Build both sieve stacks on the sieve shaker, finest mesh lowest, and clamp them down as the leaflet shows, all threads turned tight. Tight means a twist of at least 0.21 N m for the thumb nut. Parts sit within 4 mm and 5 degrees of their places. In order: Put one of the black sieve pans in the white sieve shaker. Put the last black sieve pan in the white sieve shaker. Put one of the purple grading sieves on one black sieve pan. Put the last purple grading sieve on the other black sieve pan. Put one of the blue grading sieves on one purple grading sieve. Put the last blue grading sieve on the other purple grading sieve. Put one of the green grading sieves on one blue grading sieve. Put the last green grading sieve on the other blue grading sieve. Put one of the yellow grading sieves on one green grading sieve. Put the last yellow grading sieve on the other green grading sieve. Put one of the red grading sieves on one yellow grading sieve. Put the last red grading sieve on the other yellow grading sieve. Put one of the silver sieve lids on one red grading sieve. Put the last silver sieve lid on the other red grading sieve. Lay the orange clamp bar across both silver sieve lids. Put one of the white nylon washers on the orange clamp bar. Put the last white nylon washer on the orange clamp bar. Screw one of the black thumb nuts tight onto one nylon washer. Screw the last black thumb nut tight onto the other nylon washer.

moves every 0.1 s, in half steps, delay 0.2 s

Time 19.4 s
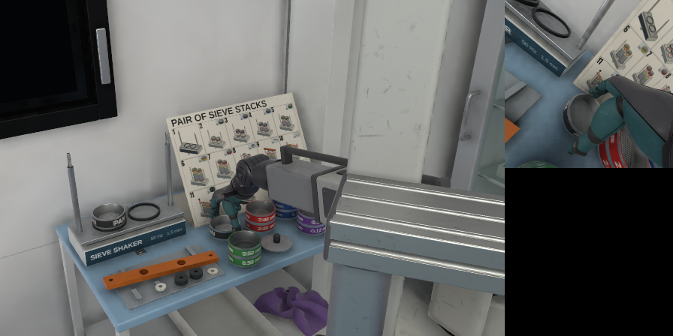C527 R485696557500600500446500584093t515490622i524603619m506605623r492531578l481532571e516640515

hold
Rt500504500i500497501m500497500
Rt500507500i500494502m500493500
Rt500510500i500491503m500490500
Rt500510500i500490503m500489500
Rt500501500i500499500m500501500l501500500
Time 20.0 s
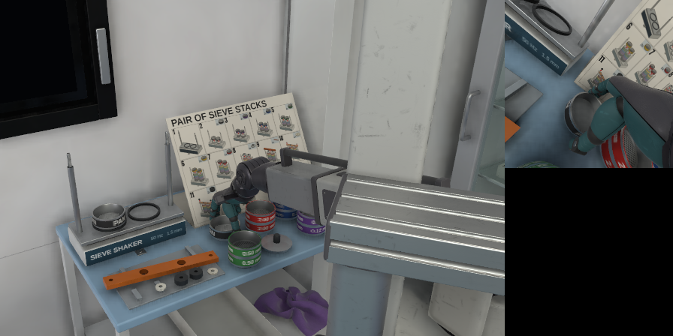C527 R485696557500600500446500584086t515497622i524598621m506598623r492531578l481532571e517640515

Rt500505501i499500500m500501500r500499498l501500498
Rt501512501i499496501m500497500r500499496l502499496
Rt501516501i500493501m500493500r500499496
R501488502r500499496l502499496
R500468500t501517499i500488502m500493500r500499496l501499496
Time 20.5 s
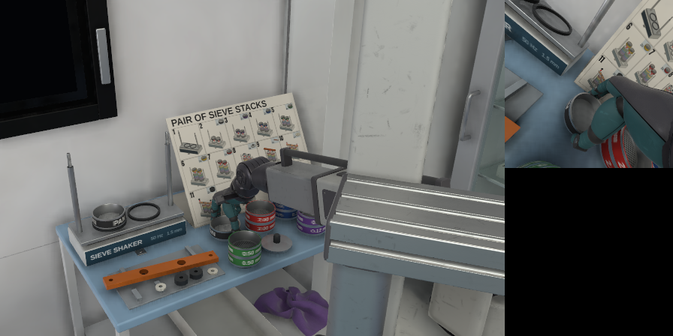C527 R485696557500600500446500584076t515502623i524595622m506592623r492531575l483531567e517640515

R489450493t501519498i499487502m500490499r500499496l501499496
R476438484r500499496l501499496
R457440471m500493500r500499496l501500497
R440448459m500494500r500499496l501500497
R422460447t502521499r500499496
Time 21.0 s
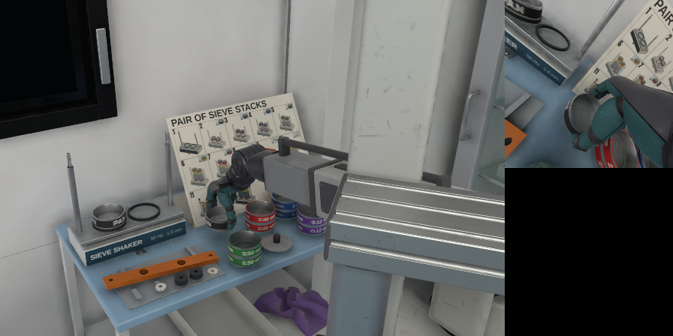C527 R481686554500600500446500584075t515502622i524593622m506590623r492529570l484530561e514633514

R415470441r500500496l500501498
R411476446
R414480459
R420484478r499500497
R425488497
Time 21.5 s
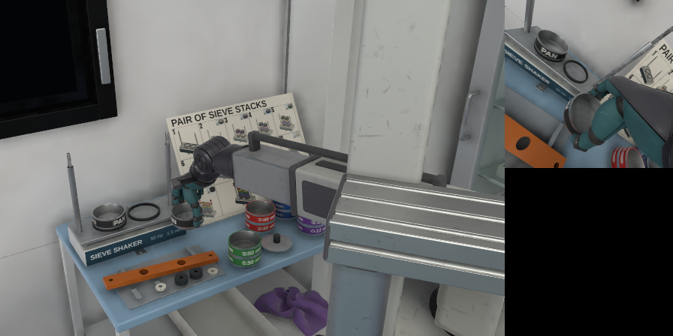C527 R458677540501600500446500584075t515502622i524593622m506590623r492529566l483531557e494624501

R433490519
R442492540
R449496558
R452498571
R458500569
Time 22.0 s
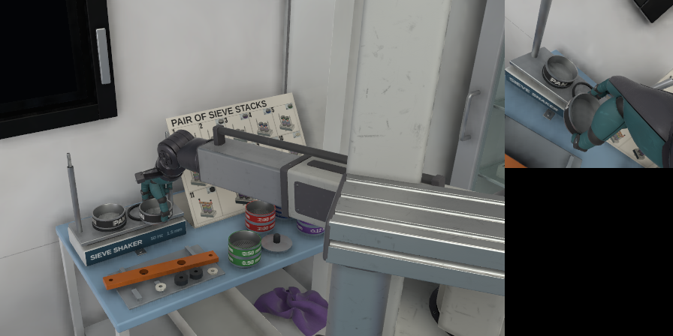C527 R441675546501600500446501584075t515502622i524593622m506590623r492528565l483531557e477623508

R469504554
R486504533
R496500514
hold
hold
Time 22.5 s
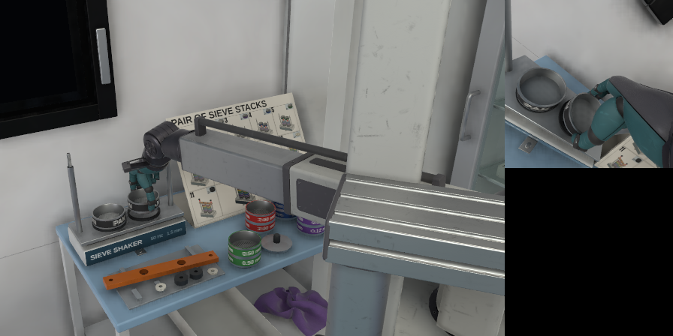C527 R433676557500600499446501584075t515502622i524593622m506590623r492528565l483531557e470624519

hold
R503506503
R501512504
R501516504
R500516503
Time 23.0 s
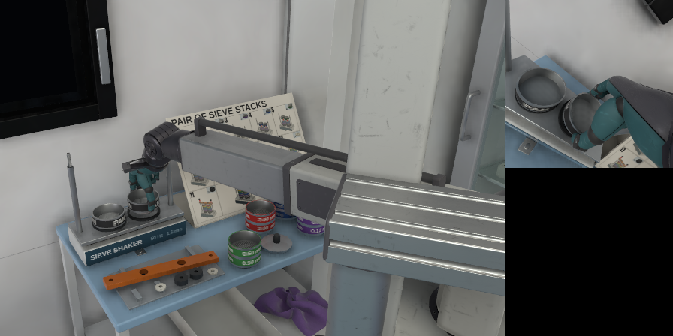C527 R433678557500600500446500584075t515502622i524593622m506590623r492528565l483531557e469625519

R501514502
R503512500
R503508500
hold
hold
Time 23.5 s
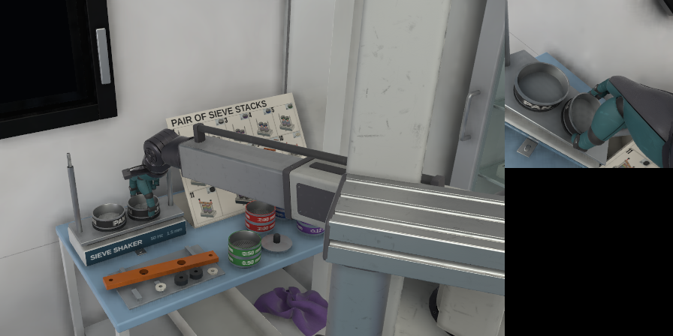C527 R433681558500600500446500584075t515502622i524593622m506590623r492528565l483531557e469628519

Rt501511500i499495501m500497500r500500499l501500500
R503502500t500501500i500501500m500501500r500500499l500500499
R503500500t500499500r499500500l500500501
R503496500r499500500l500500501
R503480500t500499500i500499500m500501500r500500501
R504460499500502500500t500499500i500501500r501500500
R509438490500504500500t500495500i500504499m500505500
R519430476500506500500t500492500i500508498m500510500r500500503l500501504
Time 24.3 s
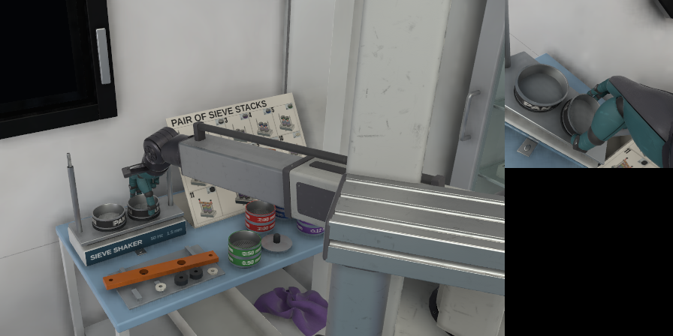C527 R433677557500600500447500585079t514499622i524595622m506592623r492528565l482531557e469625519

R533448455500508500500t500492500i500507498m500512500r499502506l500500508
R545474442500510500500r499502508l500499508
R562498440500510500500r500501506l500501507
R578512450498510501500r500500505
R598518473497512500500r500501503l500502504
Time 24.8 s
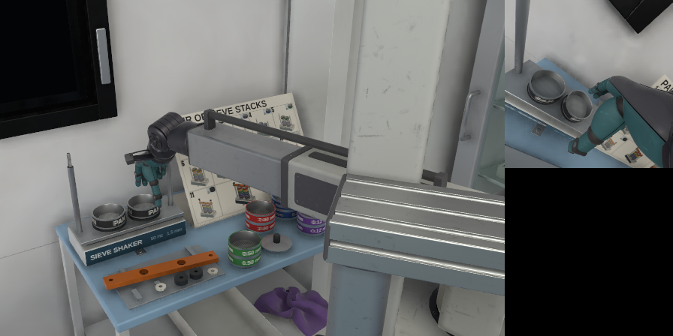C527 R442667546500600501453499588093t514490622i524603619m506605623r492530574l482531566e477616506

R610518494499512498500r500501502
R614516512499512498500r500501501
R614514522499512498500l500500502
R614512528499512498500
R612512529500512500500
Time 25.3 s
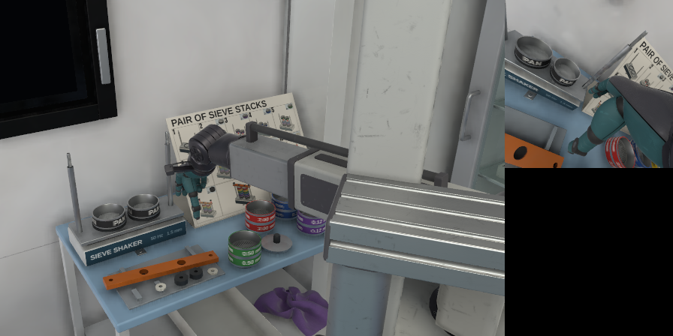C527 R469672544500600500463500593093t514490622i524603619m506605623r492531578l482532569e500619502

R614512530500514500500
R614512530500514497500
R614510530500512497500
R612510529502512499500
R612512529500512500500
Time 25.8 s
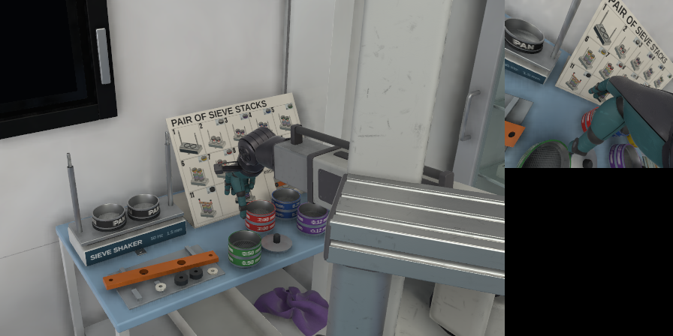C527 R498675552500600500473500596093t514490622i524603619m506605623r492531578l482532570e523622506

R612514529499512498500
R614512530499514498500
R612512529502514499500
R605512527502512499500
R593514524502510499500
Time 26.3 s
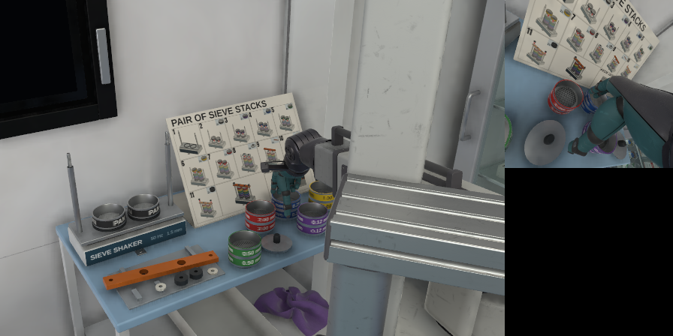C527 R527678559499600500484500599093t514490622i524603619m506605623r492531578l482532570e545625510

R571514519
R549514512499502498500
R526508507
hold
hold
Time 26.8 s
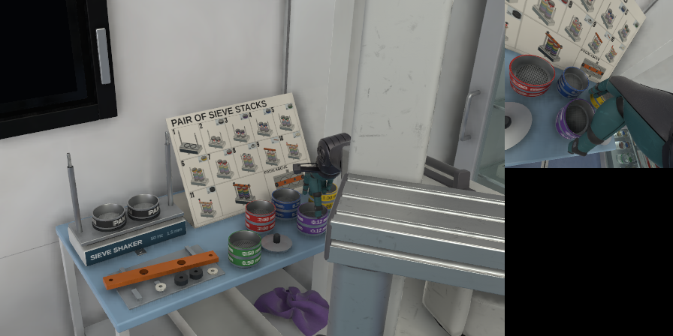C527 R543681563500600499489501599093t514490622i524603619m506605623r492531578l482532570e557627513

hold
R501518502
R500536503
R500540503
R501532502
R503518500
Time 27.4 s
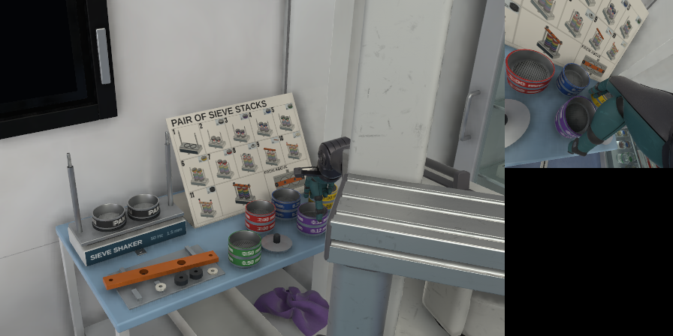C527 R543686563500600500489501599093t514490622i524603619m506605623r492531578l482532570e557632513

R503508500
hold
hold
Rt501502500i500498501m500498500
Rt501505500i500495502m500495500
Rt500508500i500493502m500492500
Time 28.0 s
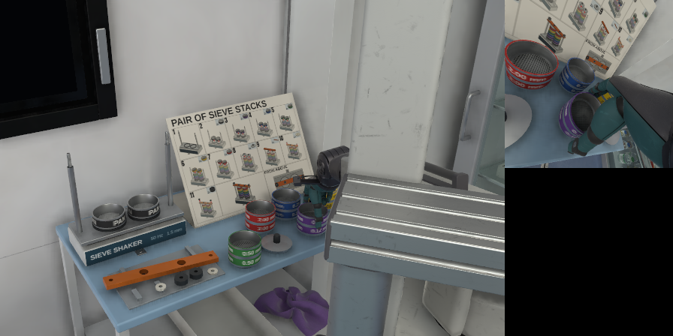C527 R543690563500600500489500599093t515491622i524603619m506605623r492531578l482532570e557634513

Rt500510500i500491503m500490500
Ri500495501m500495500
Rt500502500i499499500m500501500l501500500
Rt500508501i499497500m500499500r500499496l501500497
Rt500515501i499493501m500494500l502499496
R501496502r500499496l502499496
